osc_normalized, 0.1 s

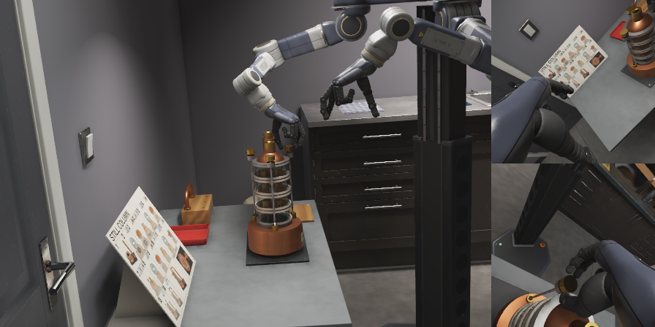R 404 -174 334, 0 0 -100, -77 63 0, 32, tips 15 23 124, 24 70 125, 6 70 125, -10 40 66, -21 39 60. L 515 228 491, 0 0 -100, -64 77 0, 96, tips 15 12 123, 24 -106 124, 6 -106 125, -10 -41 66, -21 -39 60. Base. Camera 1533 1309 753, -53 -81 -24, -83 56 -8

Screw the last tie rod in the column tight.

[0.001, 0.001, 0.002, 0.004, 0.002, 0.332, 0.35, 0.000, 0.000, 0.000, 0.000, 0.000, 0.000, 0.000, 0.000, 0.000, 0.000, 0.000, 0.000, 0.000, 0.000, 0.000, -0.001, 0.003, 0.000, 0.000, 0.000, 0.000, -1.00, 0.000, 0.000, 0.000, 0.000, 0.000, 0.000, 0.000, 0.000, 0.000, 0.000, 0.000, 0.000, 0.000, 0.000, 0.000, 0.000, 0.000, 0.000]
